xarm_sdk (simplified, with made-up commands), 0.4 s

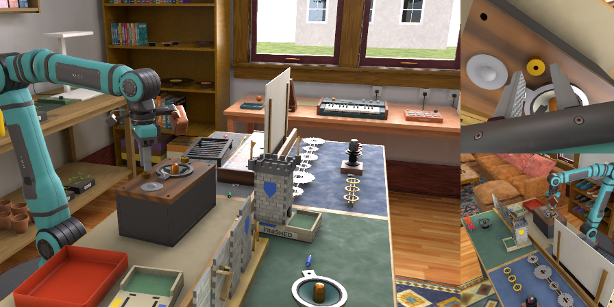R 408 -180 181, 0 0 -100, -44 90 0, 33. Base. Camera 697 -1325 604, -4 95 -32, 100 5 0
arm.set_servo_cartesian([407.6, -180.2, 180.8, -179.9, 0.1, -153.6])
arm.set_gripper_position(258)
base.move(0.0, 0.0, 0.0)

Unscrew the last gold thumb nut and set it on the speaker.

arm.set_servo_cartesian([427.5, -156.8, 190.9, -180.3, -0.1, -194.1])
base.move(0.1, -0.2, 0.0)
